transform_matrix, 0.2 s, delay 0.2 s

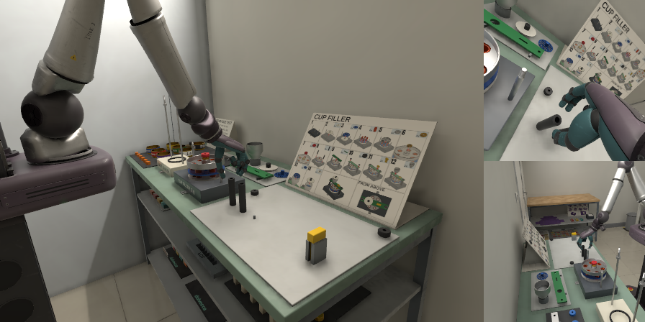R 467 -126 117, 0 0 -100, 97 -26 0, 42, tips 14 18 124, 24 75 126, 6 75 125, -10 41 66, -22 39 60. Base. Camera -37 -737 382, 64 71 -28, 73 -68 -5
matrix: 0.261 0.965 -0.003 0.467 0.965 -0.261 -0.002 -0.126 -0.002 -0.003 -1.000 0.117; gripper: 0.042; thumb: 0.014 0.018 0.124; index: 0.024 0.075 0.126; middle: 0.006 0.075 0.125; ring: -0.010 0.041 0.066; little: -0.022 0.039 0.060
base: 0.000 0.000 0.000

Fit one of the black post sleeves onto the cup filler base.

matrix: 0.261 0.965 -0.004 0.467 0.965 -0.261 -0.002 -0.125 -0.002 -0.003 -1.000 0.107; gripper: 0.036; thumb: 0.015 0.022 0.124; index: 0.024 0.069 0.126; middle: 0.006 0.070 0.125; little: -0.021 0.039 0.060
base: 0.000 0.000 0.001
